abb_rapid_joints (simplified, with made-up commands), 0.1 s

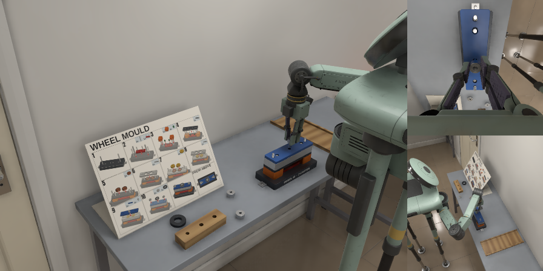R joints 89 104 -66 133 -63 97 138, 523 -101 153, 0 -1 -100, -100 0 0, 22. Torso joints 618. Base. Camera -223 896 865, 67 -54 -50, -62 -78 0
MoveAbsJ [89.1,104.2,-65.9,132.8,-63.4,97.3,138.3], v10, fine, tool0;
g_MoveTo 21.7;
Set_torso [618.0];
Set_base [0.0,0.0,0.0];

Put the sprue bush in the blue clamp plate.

MoveAbsJ [89.1,104.0,-66.5,133.2,-64.0,96.9,138.4], v30, fine, tool0;
g_MoveTo 12.1;
Set_base [0.1,0.0,0.0];
